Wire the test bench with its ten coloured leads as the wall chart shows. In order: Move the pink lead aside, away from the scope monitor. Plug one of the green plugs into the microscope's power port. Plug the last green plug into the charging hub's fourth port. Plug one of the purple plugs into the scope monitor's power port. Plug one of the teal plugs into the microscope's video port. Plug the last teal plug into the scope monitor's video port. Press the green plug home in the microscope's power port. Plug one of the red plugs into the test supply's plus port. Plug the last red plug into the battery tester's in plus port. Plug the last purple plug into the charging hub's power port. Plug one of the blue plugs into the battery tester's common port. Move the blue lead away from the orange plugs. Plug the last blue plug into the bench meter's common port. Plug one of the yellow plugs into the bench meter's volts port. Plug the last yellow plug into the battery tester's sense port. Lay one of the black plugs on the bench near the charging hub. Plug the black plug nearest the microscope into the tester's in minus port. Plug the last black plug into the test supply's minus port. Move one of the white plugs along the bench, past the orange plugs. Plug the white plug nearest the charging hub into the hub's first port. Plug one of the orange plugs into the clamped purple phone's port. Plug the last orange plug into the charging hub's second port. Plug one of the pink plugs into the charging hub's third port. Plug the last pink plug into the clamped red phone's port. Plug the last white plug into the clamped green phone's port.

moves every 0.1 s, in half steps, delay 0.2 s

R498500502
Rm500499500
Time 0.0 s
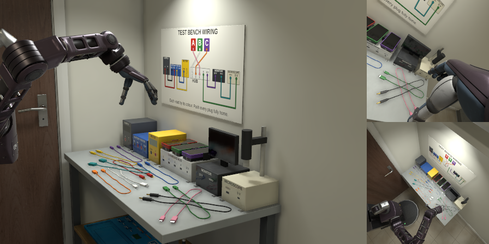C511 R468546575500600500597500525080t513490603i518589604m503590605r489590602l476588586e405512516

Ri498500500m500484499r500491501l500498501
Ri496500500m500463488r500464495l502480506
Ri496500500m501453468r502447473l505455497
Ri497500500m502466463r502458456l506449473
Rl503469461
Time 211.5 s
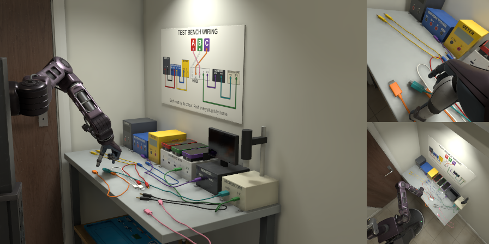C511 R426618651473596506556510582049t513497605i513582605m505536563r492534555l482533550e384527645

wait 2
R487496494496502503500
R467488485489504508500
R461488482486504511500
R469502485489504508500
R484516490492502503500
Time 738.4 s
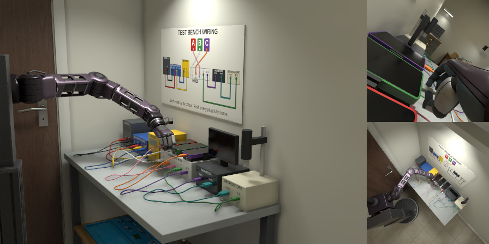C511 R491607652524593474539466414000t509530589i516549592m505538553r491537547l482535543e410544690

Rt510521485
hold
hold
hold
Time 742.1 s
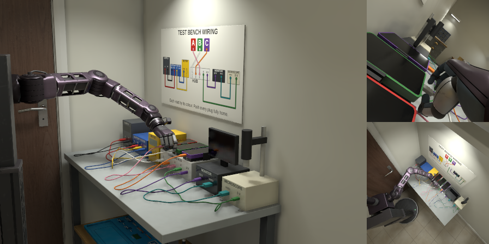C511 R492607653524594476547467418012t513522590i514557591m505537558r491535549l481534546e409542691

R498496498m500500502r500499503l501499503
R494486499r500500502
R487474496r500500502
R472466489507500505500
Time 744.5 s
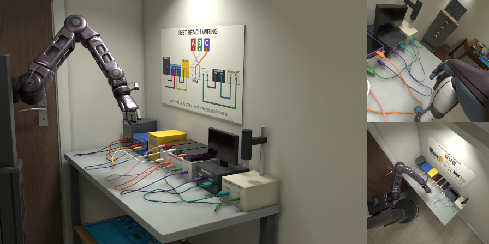C511 R457577632508600505551500414040t512503597i512575598m505536562r492533555l482533550e396488672

R455442475
R471464485
R489486494
hold
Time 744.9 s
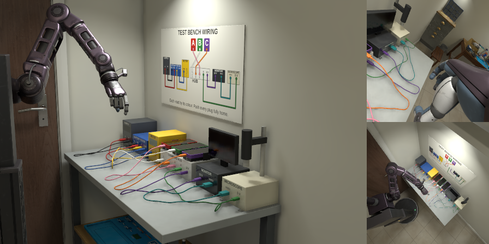C511 R446562626508600505551500414040t512503597i512575598m505536562r492533555l482533550e383478666

hold
hold
hold
hold
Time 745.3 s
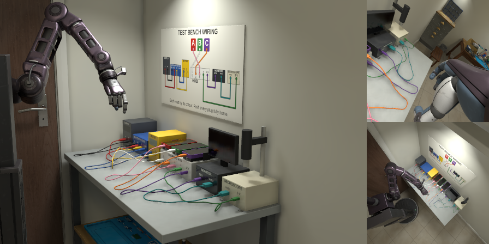C511 R446562625507600504551500414040t512503597i512575598m505536562r492533555l482533550e381477666

hold
hold
R496498501
R496498501
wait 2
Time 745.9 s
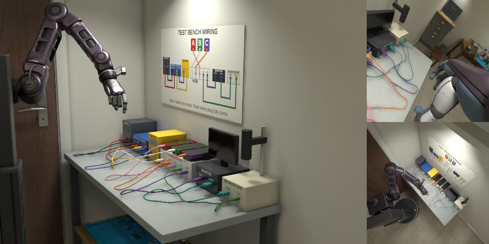C511 R446561625507600504551500414040t512503597i512575598m505536562r492533555l482533550e381477666

hold
R498500500
hold
hold
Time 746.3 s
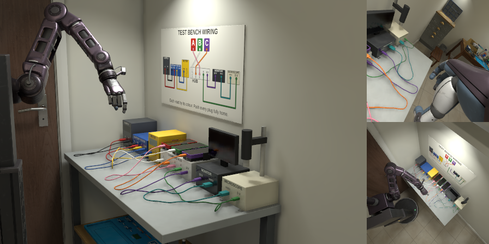C511 R446561625507600504551500414040t512503597i512575598m505536562r492533555l482533550e381477666

hold
hold
hold
hold
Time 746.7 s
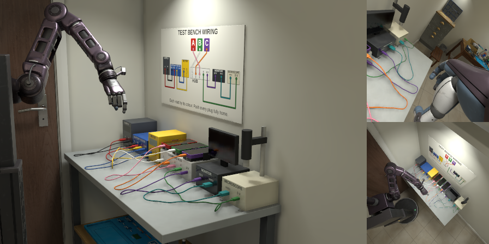C511 R446562625507600504551500414040t512503597i512575598m505536562r492533555l482533550e381477666

done
